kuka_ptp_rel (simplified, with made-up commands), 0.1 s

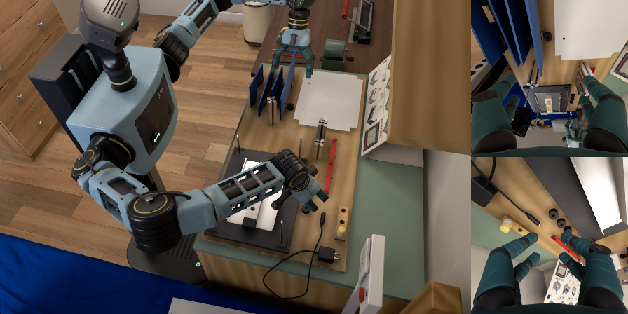R joints 113 32 -116 88 -67 55 87, 569 -80 928, 23 32 -92, -79 62 2, 32, tips 18 -24 131, 19 25 131, -19 24 131, -19 -24 131. L joints 131 73 -119 97 -58 92 19, 444 327 1006, -2 -36 -93, 100 -8 0, 100, tips 19 58 131, 19 -58 131, -19 -58 131, -19 58 131. Torso joints 612. Base. Camera 588 -615 1793, -23 56 -79, 96 27 -9

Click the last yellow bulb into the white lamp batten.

R: PTP_REL {A1 -2.19, A2 -2.41, A3 1.06, A4 -7.09, A5 1.33, A6 1.25, A7 -3.43}
R: GRIP(32.1)
L: GRIP(99.6)
